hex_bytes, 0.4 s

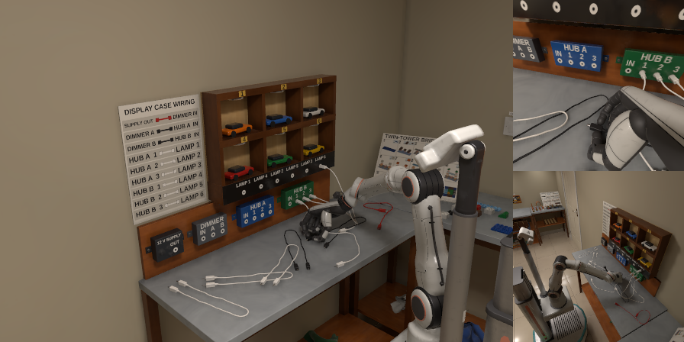R 187 838 1646, -38 87 -31, -61 1 79, 6, tips 25 47 154, 26 86 156, 8 61 105, -14 57 94, -30 55 85. Base. Camera 835, -1 31 95, 100 4 0

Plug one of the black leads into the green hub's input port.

8077FE7F0800800800FFF7FC83C8018067C280D800800800800800800800800800800800800
